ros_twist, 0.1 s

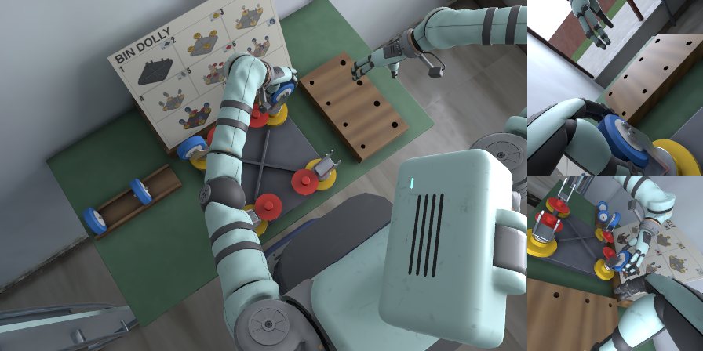R 384 -329 186, 0 0 -100, 58 82 0, 81, tips 13 -11 103, 21 89 104, 6 89 105. L 507 -125 132, 2 0 -100, -1 100 0, 67, tips 13 -2 105, 22 -83 106, 4 -81 105. Base. Camera 125 196 1089, 22 -15 -96, -57 -82 0

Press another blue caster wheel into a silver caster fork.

right_twist: {linear: {x: -0.004, y: 0.003, z: 0.003}, angular: {x: 0.00, y: 0.00, z: 0.00}}
right_gripper: {position: 0.080}
right_thumb: {thumb_x: 0.000, thumb_y: 0.000, thumb_z: 0.000}
right_index: {index_x: 0.000, index_y: 0.000, index_z: 0.000}
right_middle: {middle_x: 0.000, middle_y: 0.000, middle_z: 0.000}
left_twist: {linear: {x: 0.000, y: 0.000, z: 0.000}, angular: {x: 0.00, y: 0.00, z: 0.00}}
left_gripper: {position: 0.052}
left_thumb: {thumb_x: 0.016, thumb_y: -0.070, thumb_z: -0.029}
left_index: {index_x: 0.002, index_y: 0.038, index_z: 0.001}
left_middle: {middle_x: -0.002, middle_y: 0.034, middle_z: -0.007}
cmd_vel: {linear: {x: 0.000, y: 0.000}, angular: {z: 0.00}}
